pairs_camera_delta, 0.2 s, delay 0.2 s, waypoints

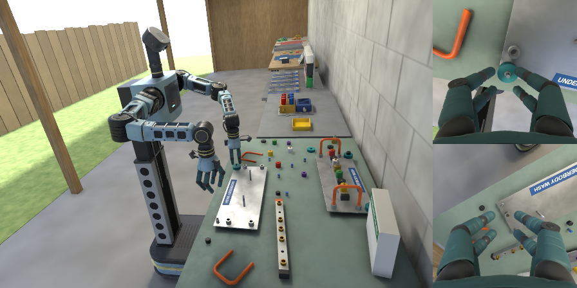R -17 157 1028, 13 90 43, 64 -40 65, 29, tips 19 -23 131, 19 23 131, -19 23 131, -19 -23 131. L 103 84 1435, 12 90 42, -2 43 -90, 30, tips 19 23 130, 19 -23 130, -19 -22 130, -19 23 130. Base. Camera 1607, -12 -90 -43

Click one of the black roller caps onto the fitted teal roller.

R: position x=+0 y=-1 z=+1 rotation rx=-0.4 ry=-0.1 rz=+0.0 grip=+1 thumb thumb_x=+0 thumb_y=-1 thumb_z=+0 index index_x=+0 index_y=+0 index_z=+0 middle middle_x=+0 middle_y=+0 middle_z=+0 ring ring_x=+0 ring_y=+0 ring_z=+0 | L: position x=+8 y=-98 z=+74 rotation rx=-1.3 ry=-10.6 rz=-5.0 grip=+3 thumb thumb_x=-1 thumb_y=+1 thumb_z=+1 index index_x=+0 index_y=-1 index_z=+1 middle middle_x=+0 middle_y=-2 middle_z=+1 ring ring_x=+0 ring_y=+1 ring_z=+1
